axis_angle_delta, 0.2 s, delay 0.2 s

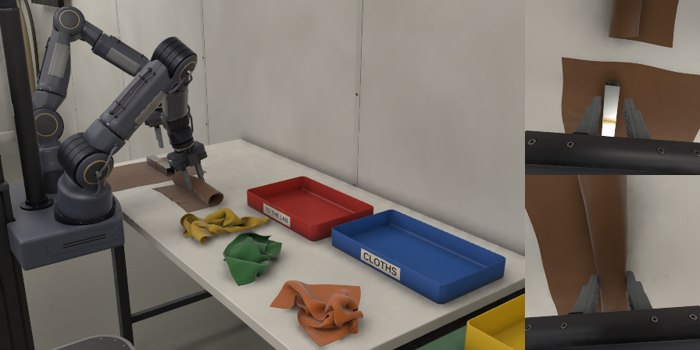R 447 -38 841, 25 0 -97, 97 1 25, 34. L 453 178 922, 10 0 -100, -100 0 -10, 30. Base. Camera -380 -1702 1504, 51 79 -33, 84 -55 -2

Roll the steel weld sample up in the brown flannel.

right position: -0.1 0.0 0.1; rotation: 0.00 -1.00 0.01 15.0; gripper: 2.8
left position: 0.0 0.0 0.0; gripper: 3.0
base: 0.0 0.0 0.0
